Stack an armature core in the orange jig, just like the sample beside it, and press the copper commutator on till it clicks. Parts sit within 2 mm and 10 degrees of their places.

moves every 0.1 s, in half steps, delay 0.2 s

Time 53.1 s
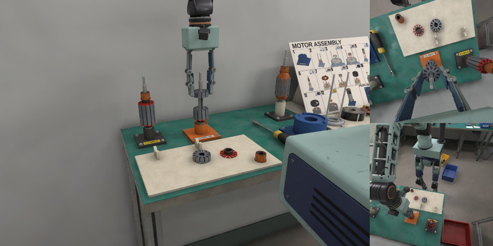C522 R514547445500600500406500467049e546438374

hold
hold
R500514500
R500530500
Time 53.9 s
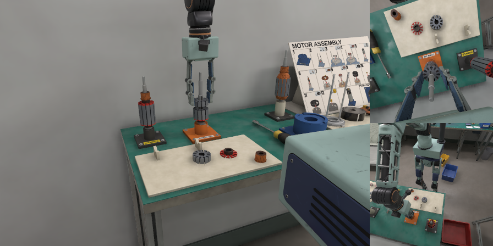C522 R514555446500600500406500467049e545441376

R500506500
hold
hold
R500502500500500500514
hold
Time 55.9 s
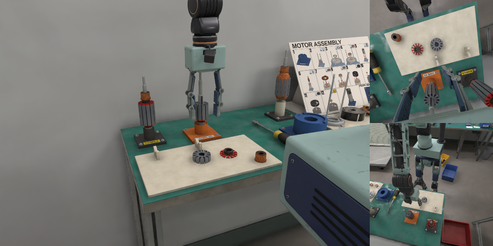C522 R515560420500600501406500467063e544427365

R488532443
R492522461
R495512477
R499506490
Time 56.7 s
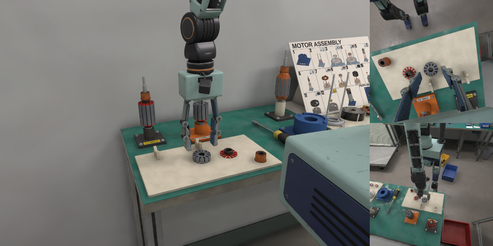C522 R512570403500600500406500467063e539427362

R502514501
R502530501
R502536501
R502532501
R503524499
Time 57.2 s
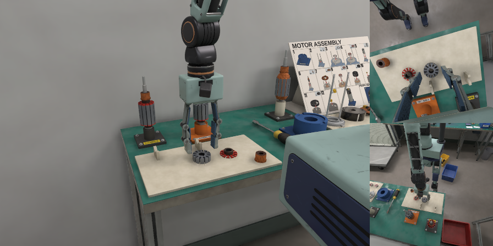C522 R512574403500600500406500467063e538430365

R500516500
hold
hold
hold
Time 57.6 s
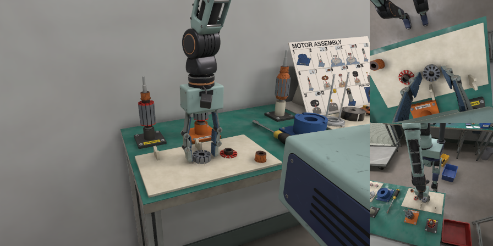C522 R512579403500600500406500467063e537432366

R500500500
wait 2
R500500500500500500460
R500500500500500500460
R500500500500500500460
R500500500500500500460
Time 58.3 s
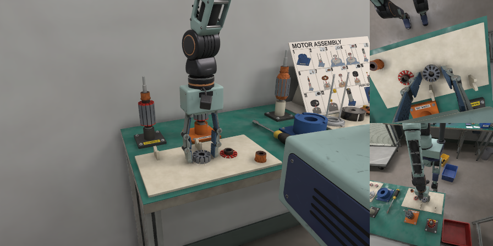C522 R512579403500600500406500467057e537432366

R500500500500500500490
R500500500500500500490
R500500500500500500490
hold
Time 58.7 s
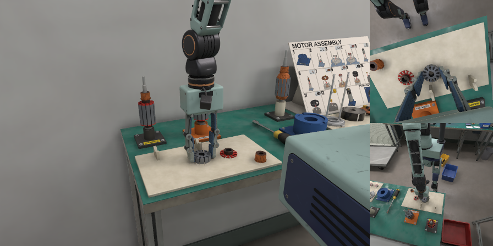C522 R512579403500600500406500467049e537432366

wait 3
R500476500
R501450503
R501424519500502500500
R501410535500506500500
R502404551498508499500
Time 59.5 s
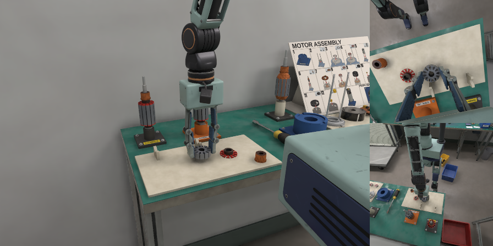C522 R512571403500600500406500467049e540427362

R503406557498506499500
R501404560500506500500
R502406558502508501500
R503406557500510500500
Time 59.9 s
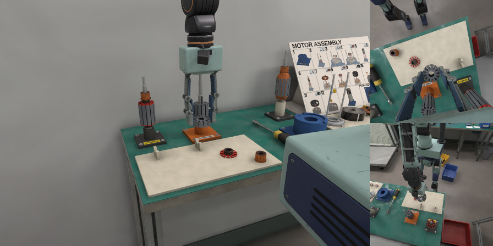C522 R512551415500600499404500472049e545420359

R505408562500508500500
R504422571500508500500
R504438580500508500500
R503466577501508498500
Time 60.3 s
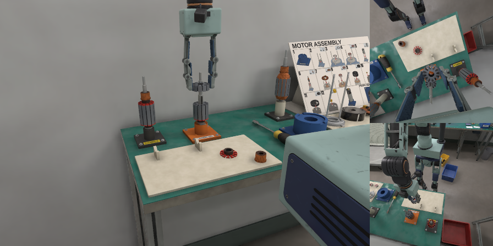C522 R513530428500600500403500478049e548420359

R504492568503506499500
R502504547502504501500
R501502528
R500500512
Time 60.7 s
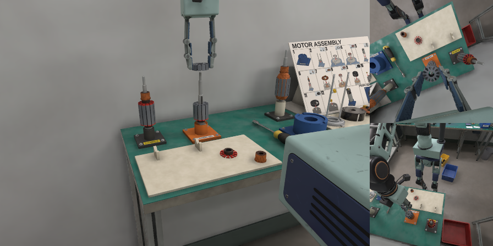C522 R514525443500600500401500483049e546428367

hold
R500500500
hold
hold
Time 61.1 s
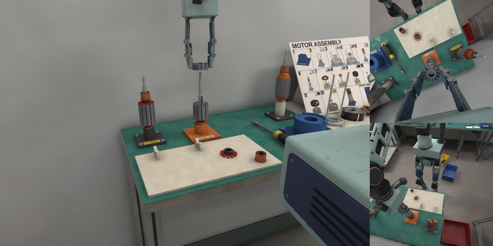C522 R514525446500600500401500483049e546429368

R500514500
R500530500
R500552500
R501566498
R501572498
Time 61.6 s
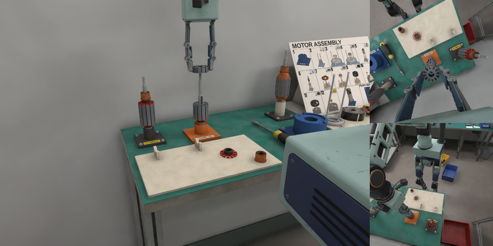C522 R514529446500600500401500483049e546431369

R500562500
R500544500
R500526500
R500518500
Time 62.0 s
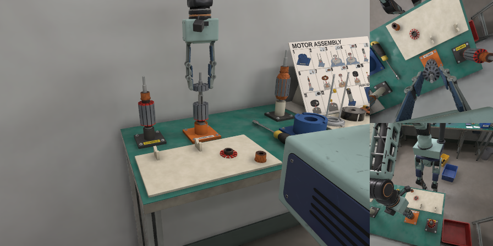C522 R514544445500600500401500483049e545436373

R500516500
hold
R500502500
hold
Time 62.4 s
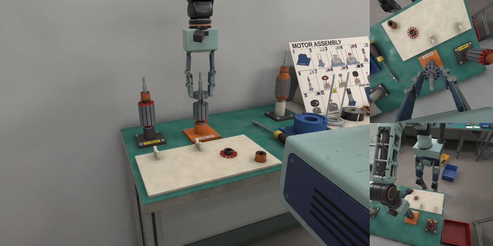C522 R514548446500600500401500483049e544438373

hold
R500512500
R500524500
R500524500
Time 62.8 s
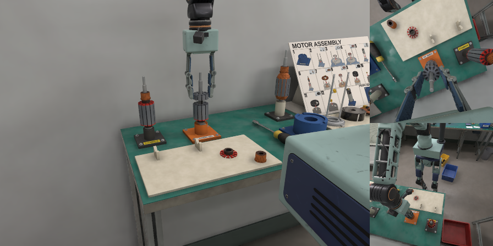C522 R514549446500600500401500483049e544438374

R500514500
R500506500
hold
hold
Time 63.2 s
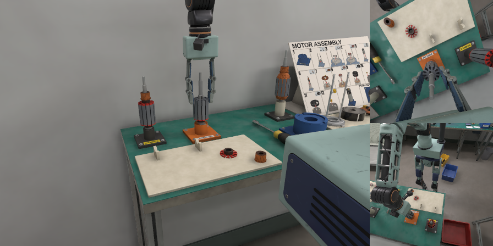C522 R514553446500600500401500483049e544440375

R500504500500502500514
hold
hold
hold
hold
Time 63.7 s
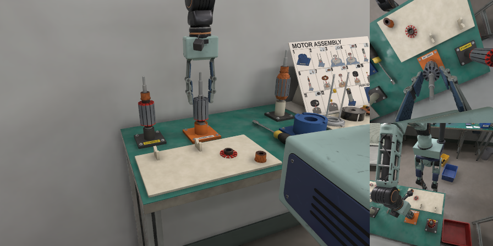C522 R514553446500600500401500484062e544440375

hold
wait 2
R505494478
R508488452
R513482427
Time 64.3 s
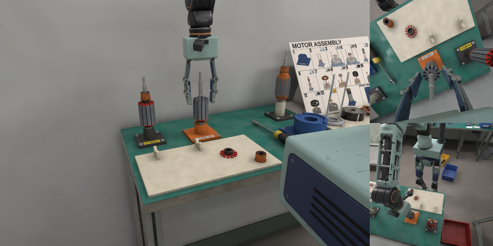C522 R514553445500600500401500484063e544438374

R519486412500500500477
R529510409500504500500
R540538415498508499500
R544560428498510499500
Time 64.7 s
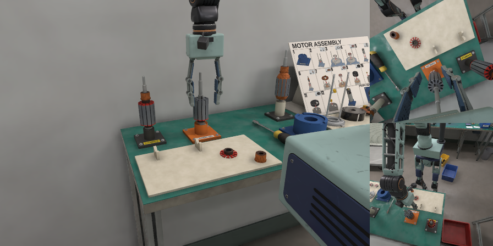C522 R518550429500600501401500484059e546425364

R544568440498510499500
R539562450498510499500
R529548464498508499500
R521532475
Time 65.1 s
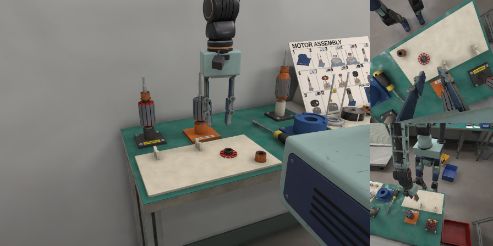C522 R527563414500600501400500492040e547424363

R512518486500502500500
R506508494
hold
hold
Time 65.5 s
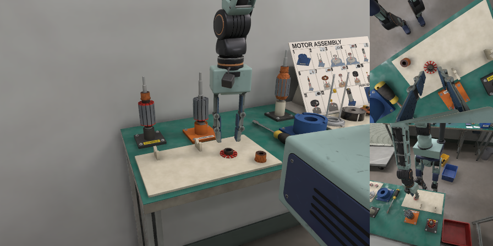C522 R531569409500600500400500495040e548425365

hold
hold
R501516498
R501530498
R500536500
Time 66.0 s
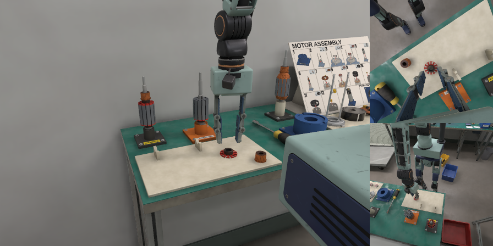C522 R531571409500600500400500495040e547426365

R500532500
R501524498
R500516500
hold
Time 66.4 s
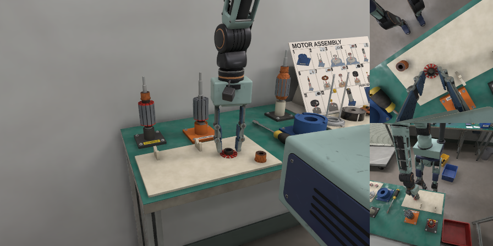C522 R531578409500600500400500495040e546430369

hold
hold
R500500500500500500460
hold
hold
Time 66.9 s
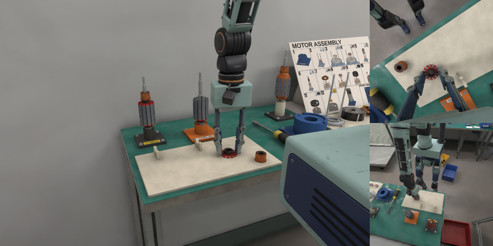C522 R531578409500600500400500495037e546431369

hold
hold
hold
hold
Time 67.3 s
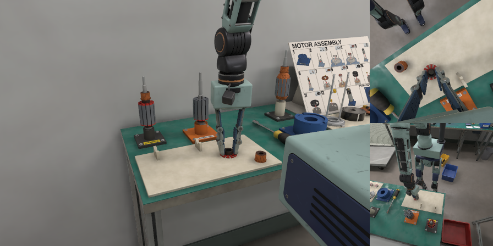C522 R531578409500600500400500495025e546431369

hold
R500476500
R499450502500498500500
R492426514500486500500
R486414529498470499500
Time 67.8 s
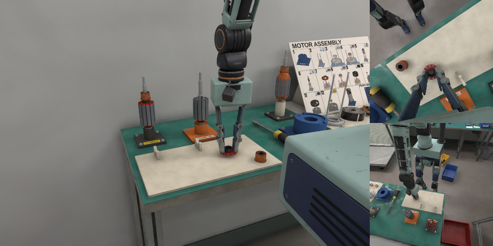C522 R531573409500600501400500494025e547427366

R481404542498458499500
R480406548500454500500
R477404549500450500500
R477404551498448499500
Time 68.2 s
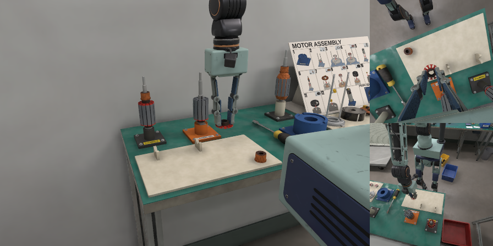C522 R527553417500600500406500467025e552420361

R477406551500450500500
R477408554500450500500
R473420562500446500500
R468438571500444500500
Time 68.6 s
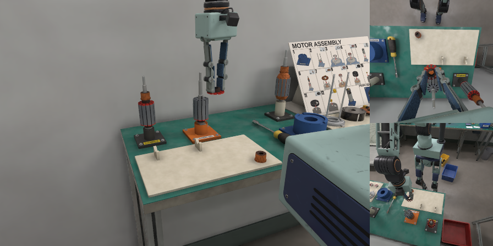C522 R522532428500600500425500434025e556418360

R469468569500454500500
R473492561500466500500
R480506544502476501500
R486506526502486501500
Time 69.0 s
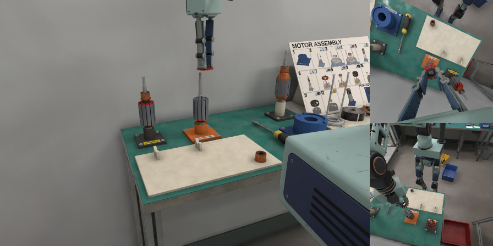C522 R516524442500600499452499412025e554427368

R494502511
hold
hold
hold
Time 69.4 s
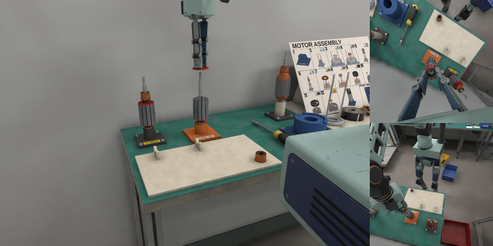C522 R514525446500600500457500410025e553430371

hold
R499512502
R497528501
R498546499
R500558500
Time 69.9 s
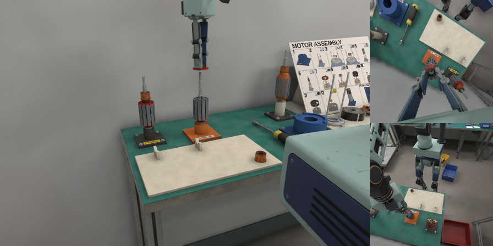C522 R514526446500600500457500410025e553431371

R500566500
R500564500
R498550499
R498534499e504514509
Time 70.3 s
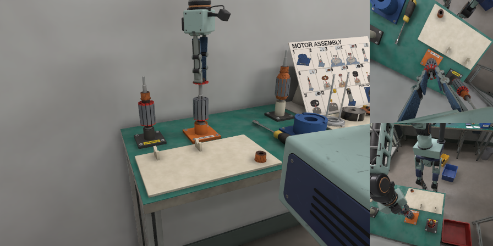C522 R514539446500600500457500410025e552436375

R500522500
R502518501
R500518500
R502516501
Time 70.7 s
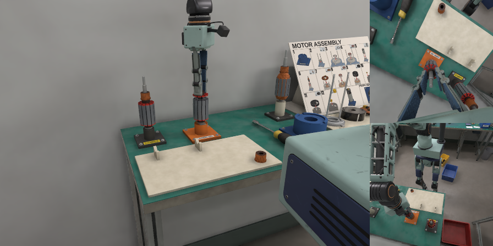C522 R514546446500600500457500410025e552438376

hold
hold
R499502502500500500514
hold
